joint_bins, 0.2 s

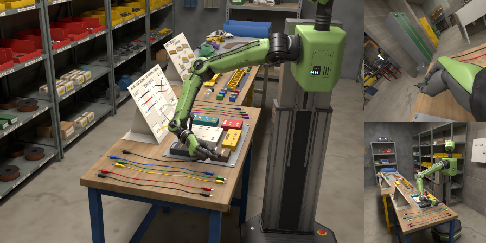R joints -44 65 73 61 120, 280 -409 874, 16 92 -35, 99 -17 -1, 1, tips 16 36 125, 16 59 126, 7 45 63, -10 43 56. Torso joints 729. Base. Camera 1807 -428 1676, -92 -7 -40, -8 100 1

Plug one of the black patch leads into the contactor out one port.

128 131 128 129 128 0 128 128 128 128 128 128 128 128 128 128 128 128 128 128 128 128
